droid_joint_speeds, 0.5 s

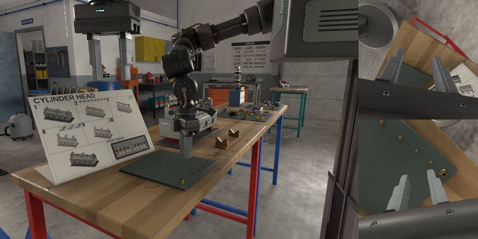R joints 75 1 -111 100 -72 -18 152, 380 -21 78, 0 0 -100, -60 80 0, 30. L joints 120 40 -118 124 -71 14 -97, 447 281 335, 0 1 -100, 100 5 0, 48. Torso joints 933. Base. Camera 196 679 343, 28 -94 -21, -96 -28 0

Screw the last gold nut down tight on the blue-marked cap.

[-0.10, -0.28, -0.11, -0.44, 0.15, 0.07, -0.42, 0.73, 0.00, 0.00, 0.00, 0.00, 0.00, 0.00, 0.00, 0.57, 0.001, 0.000, 0.000, 0.000]
